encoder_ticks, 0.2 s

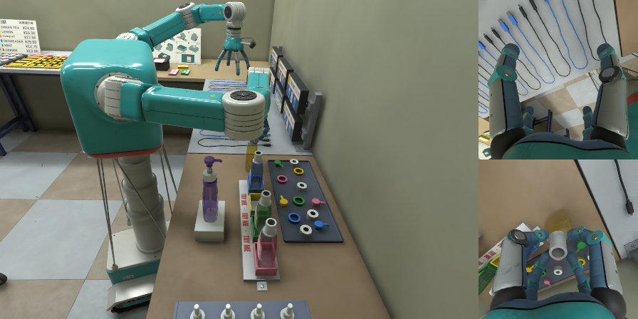R joints 80 58 -70 109 93 -89 74, 439 -210 141, 0 0 -100, 99 -13 0, 40, tips 0 -27 123, 27 0 123, 0 27 123, -27 0 123. L joints 105 49 -74 91 -70 97 -25, 464 139 293, 0 0 -100, 0 -100 0, 126, tips 0 73 123, 73 0 123, 0 -73 123, -73 0 123. Torso joints 413. Base. Camera 118 -954 602, 28 77 -57, 95 -31 5
2962,2712,1253,3287,3101,1037,2894,40,0,-27,123,27,0,123,0,27,123,-27,0,123,3244,2607,1203,3080,1254,3150,1768,126,0,73,123,73,0,123,0,-73,123,-73,0,123,413,0,0,2048

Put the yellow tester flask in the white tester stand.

2962,2711,1253,3287,3100,1037,2894,35,0,-23,123,22,0,123,0,23,123,-23,0,123,3244,2607,1203,3080,1254,3150,1768,126,0,73,123,73,0,123,0,-73,123,-73,0,123,413,0,0,2048
